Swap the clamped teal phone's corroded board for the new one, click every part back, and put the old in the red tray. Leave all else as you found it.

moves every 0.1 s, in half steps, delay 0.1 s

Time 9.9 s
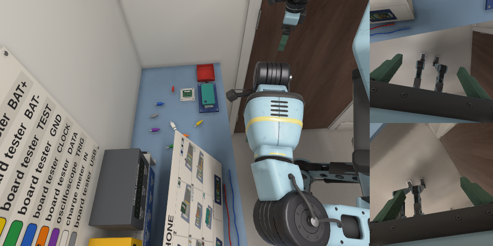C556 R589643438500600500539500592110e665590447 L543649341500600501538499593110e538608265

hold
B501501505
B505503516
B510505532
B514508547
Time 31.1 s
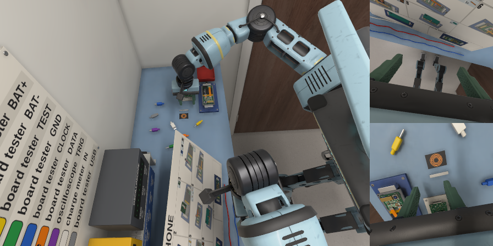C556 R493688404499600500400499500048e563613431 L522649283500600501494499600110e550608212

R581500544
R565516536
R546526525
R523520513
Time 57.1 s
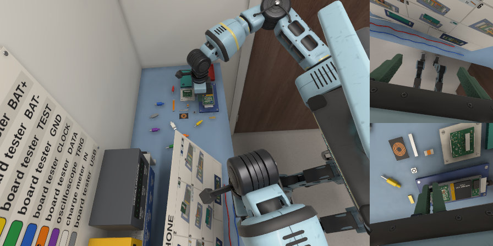C556 R497690403501600500500500600007e564609430 L522649283500600501494499600110e550608212

R471564500
R486550500
R496528499
R500510500
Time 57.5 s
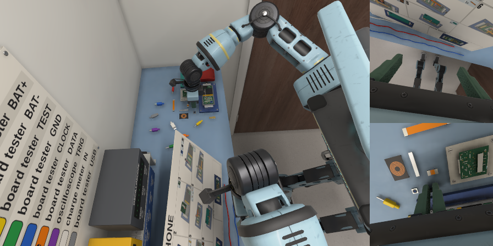C556 R493700403500600500500500600007e559613427 L522649283500600501494499600110e550608212

hold
hold
R500502500500500500510
R500500500500500500507
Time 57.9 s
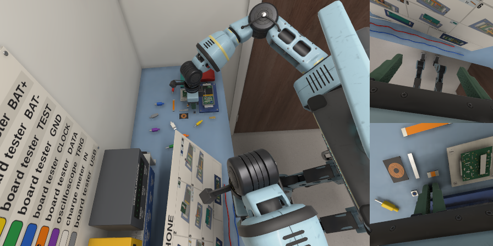C556 R493700403500600500500500600016e559613427 L522649283500600501494499600110e550608212

hold
hold
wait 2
R500490500
R502478501500496500500
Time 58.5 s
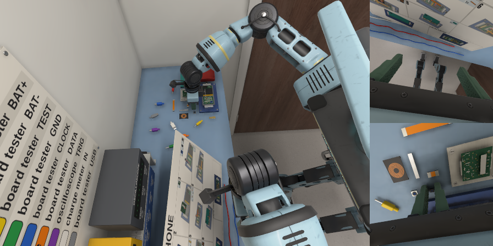C556 R493700403500600500500500600014e559613427 L522649283500600501494499600110e550608212

R509460501500474500500
R519448500500448500504
R532452502500424500500
R544464503501412498500
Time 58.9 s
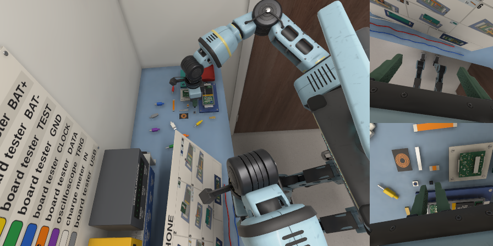C556 R496691403499600500474500597018e565610431 L522649283500600501494499600110e550608212

R551478503501402498500
R554488502500398500500
R553500504500402500500
R548508503501406498500
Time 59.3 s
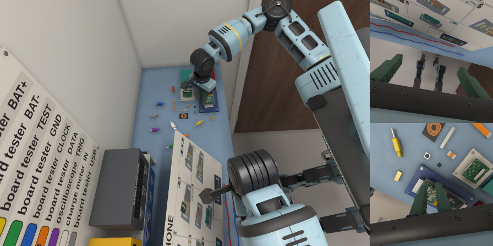C556 R507687404499600500416499555018e575613439 L522649283500600501494499600110e550608212

R537518503501418498500
R525524502500432500500
R512524500500462500500
R504518501
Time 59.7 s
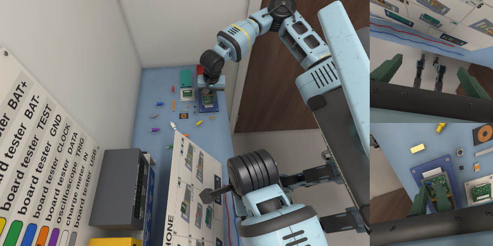C556 R514691404500600500400500502018e578617442 L522649283500600501494499600110e550608212

R500512500
R500508500500500500500
hold
R500502500500500500482
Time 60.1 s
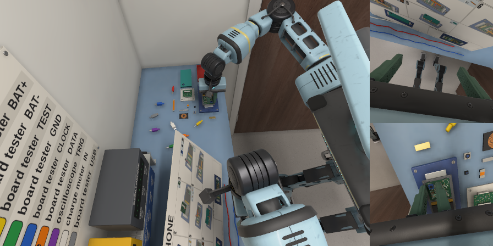C556 R514693404500600500400500500018e578618442 L522649283500600501494499600110e550608212

hold
R500500500
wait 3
R500496500
R500490500
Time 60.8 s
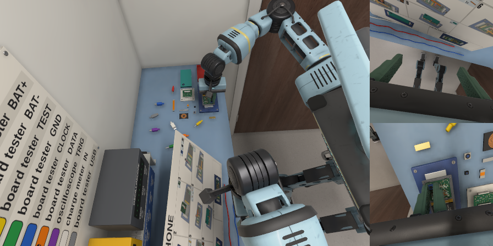C556 R514693404500600500400500500009e578618442 L522649283500600501494499600110e550608212

R500486500
R499486497
R501478484
R500474467
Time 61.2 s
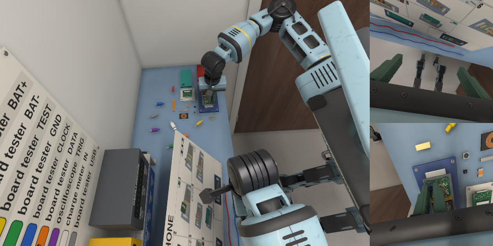C556 R514690403500600500400500500009e578616442 L522649283500600501494499600110e550608212

R500482445
R500494428
R500512421e454482465
R501530422
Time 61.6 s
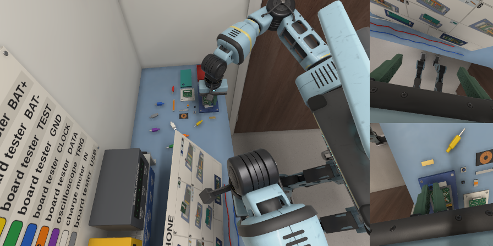C556 R514687391500600501400500500009e571611436 L522649283500600501494499600110e550608212

R500552438498500499500
R501564455
R500550478
R500526493
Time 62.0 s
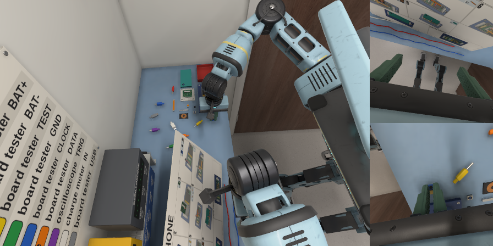C556 R514698379501600500400501500009e562612429 L522649283500600501494499600110e550608212

R500510500
hold
hold
hold
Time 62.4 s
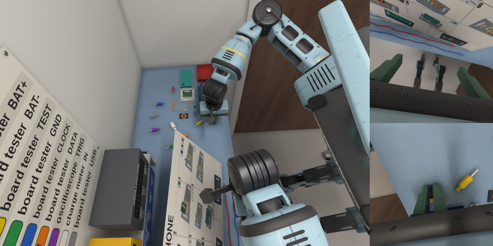C556 R514700379500600500400500500009e562612429 L522649283500600501494499600110e550608212

R500502500500500500510
R500502500500500500506
hold
hold
R499498502
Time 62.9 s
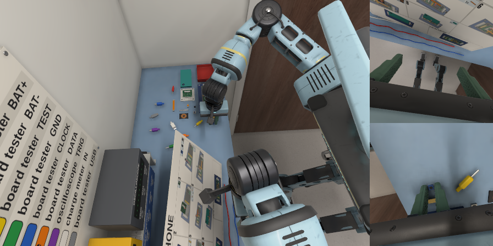C556 R514700379500600500400500500015e562612429 L522649283500600501494499600110e550608212

hold
hold
hold
R500490500
R502478501500504500500
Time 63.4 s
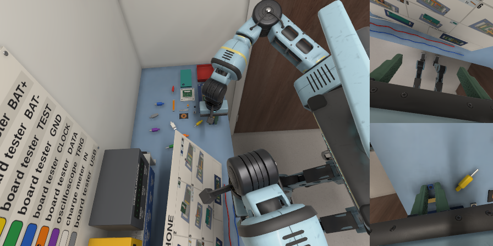C556 R514700379500600500400500500015e562612430 L522649283500600501494499600110e550608212

R500462512500526500500
R497450527500552500506
R494452546500574500500
R493464562500590500500
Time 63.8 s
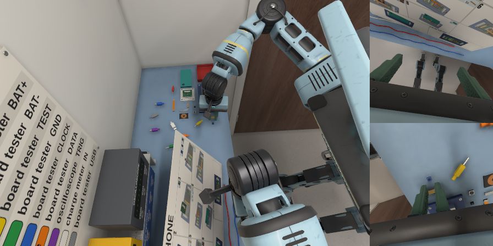C556 R514691383500600500404500526021e568609432 L522649283500600501494499600110e550608212

R492478574500598500500
R492488578500600500500
R491498575500600500500e530514524
R491508568500596500500e521516519
